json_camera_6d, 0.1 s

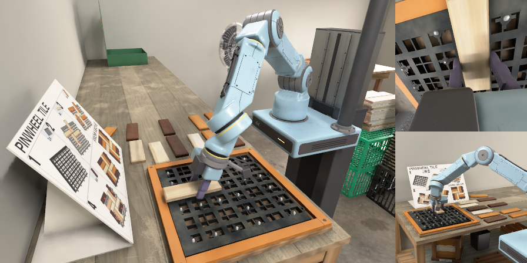R 6 151 614, -33 89 32, -32 -42 84, 45. Base. Camera 1304, 0 -90 -44
{"arm": {"position": [0.006, 0.151, 0.614], "rotation": [-0.886, -0.177, -0.430, -0.325, -0.425, 0.845], "gripper": 0.045}, "base": [0.000, 0.000, 0.000]}

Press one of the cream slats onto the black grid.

{"arm": {"position": [0.005, 0.155, 0.616], "rotation": [-0.893, -0.160, -0.421, -0.326, -0.417, 0.849], "gripper": 0.036}, "base": [0.000, 0.000, 0.000]}
